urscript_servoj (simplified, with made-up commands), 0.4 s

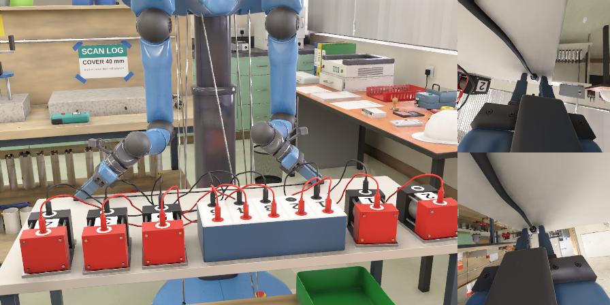R joints 13 -8 113 -48 -90 -110, 373 -454 858, 0 -77 -64, 100 0 0, 22. L joints -27 -14 118 -52 -106 -95, 370 260 858, 24 73 -64, -95 31 0, 28. Torso joints 657. Base. Camera 1793 -228 1399, -95 14 -29, 15 99 -1
right: servoj([0.2269, -0.1451, 1.9732, -0.8422, -1.5655, -1.9140])
right: rq_move(197)
left: servoj([-0.4636, -0.2428, 2.0593, -0.9077, -1.8423, -1.6653])
left: rq_move(180)
set_torso([0.657])
set_base([0.000, 0.000, 0.0000])

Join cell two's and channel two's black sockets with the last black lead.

right: servoj([0.2256, -0.1450, 1.9732, -0.8428, -1.5666, -1.9136])
right: rq_move(255)
left: servoj([-0.4615, -0.2433, 2.0577, -0.9045, -1.8400, -1.6647])
